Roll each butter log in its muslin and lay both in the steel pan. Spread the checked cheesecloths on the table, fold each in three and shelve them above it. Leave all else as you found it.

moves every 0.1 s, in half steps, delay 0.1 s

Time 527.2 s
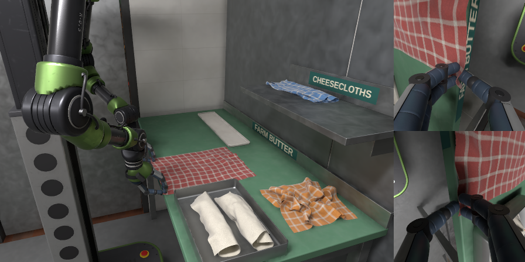C523 R465644457559579519575438524000t500491646i512507648m488508647e428542381 L446644516559579519425562475000t500507647i512493648m488492649e369541551

Ri500496498m500493499 L500502500t500491496i500508496m500510496
Rt500509496i500490495m500493496
Rt500517492i500484492m500487493
Rt500522488i500480490m500482490 Li500508497
hold
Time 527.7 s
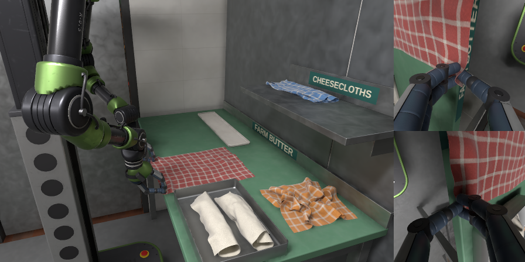C523 R465644457559578519575438524000t500497643i512504647m488503646e428542380 L446644516559579519425562475000t500506646i512493648m488493648e369541552

Rt500513493i500484492m500488493
Rm500488494
Rt500510495i500487494m500489495 Lt500493497i500507497m500508497
R498504498t500503498i500495496m500497497 L498502500t500498498i500502498m500503498
Rt500491502i500506499m500507500 L496500499t500505499i500497499m500497499
R496502499t500488503i500510500m500510501 Lt500508499i500493499m500494498
Ri500510500 L498498498i500495500m500495499
R496496501t500491501i500509501m500508501 L498498498t500508500i500493500m500493500
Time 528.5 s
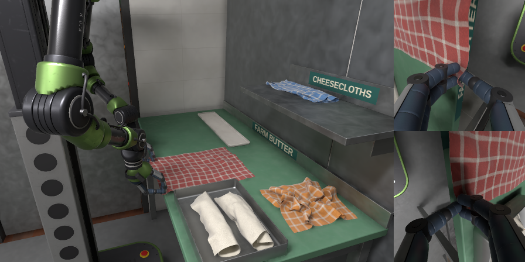C523 R465644456559579519575438524000t500492644i512507646m488508646e429542380 L445645516559579519425561475001t500510645i512491647m488491647e369541552

R498498500t500493500i500507500m500507500 Lt500506500i500494500m500494500
R502500502t500494500i500505500m500506500 L502500502t500506500i500494500m500494500
R507504503t500494500i500506500m500506500 L507502503t500506500i500493500m500493500
R511504504 L509504502
R511504504t500495500i500505500m500505500 L507504503t500505500i500494500m500494500
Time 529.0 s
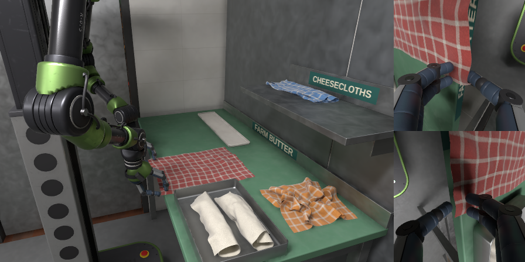C523 R465644457559579519575438524021t500480646i512518646m488518647e429542381 L446644516558579519425561475020t500520645i512482647m488482647e369541552

R511504504m500504500 L507504503
R509510502t500497500i500503500m500504500 L507510503t500503500i500497500m500497500
R507518503 L504518501i500498500
R502518502 L502518500
R500512500i500501500 L500512500
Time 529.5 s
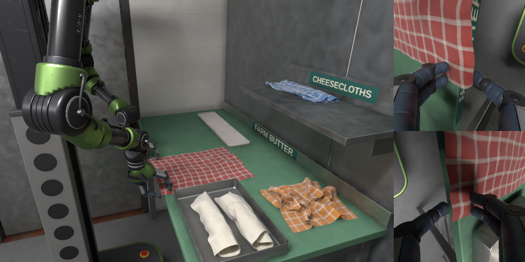C523 R467646457559579519575438524031t500475646i512524647m488524647e427543383 L447646516559579519425561475031t500525645i512476647m488476647e369541549

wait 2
R500502500
Rm500499500 L500502500
Rm500499500
R502500500t500504499i500497499m500496499 L502500500t500496499i500503499m500503499
R504500501t500503500i500497500m500496500 Lt500497500i500504500m500504500
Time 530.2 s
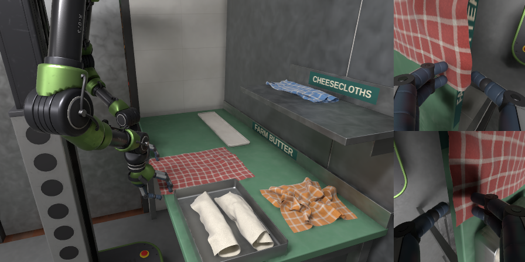C523 R467647458559579519575438524033t500475645i512525647m488525647e427543384 L447648516559579519425562475033t500525645i512475647m488475647e370542549

R504498501t500504499i500497499m500496499 L504498501t500496499i500504499m500504499
R502498500t500509497i500492498m500492498 Lt500491497i500508498m500508498
R500498500t500500501i500499500m500498500 L504498501t500500501i500502500m500502500
R498498498t500504499i500497499m500496499 L502498502t500494499i500506499m500506499
R496498499t500502500i500498500m500497500 L500498500t500488496i500511497m500512497
